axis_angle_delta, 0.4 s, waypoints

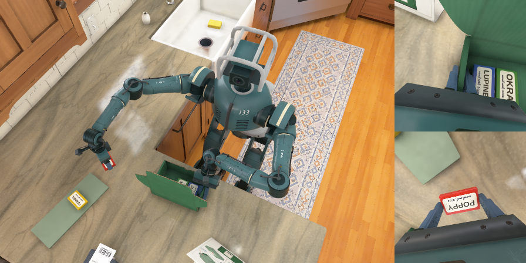R 568 -416 74, 0 0 -100, -43 -90 0, 84. L 476 60 29, 63 14 -76, 14 -99 -7, 12. Base. Camera 916 343 1402, -45 -30 -84, -53 85 -2

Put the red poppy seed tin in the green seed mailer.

right position: -0.2 1.7 2.6; rotation: 0.10 0.98 -0.17 0.5; gripper: 8.0
left position: 0.1 0.1 -2.0; rotation: 0.97 0.20 0.17 2.0; gripper: 0.9
base: 0.0 0.0 0.0
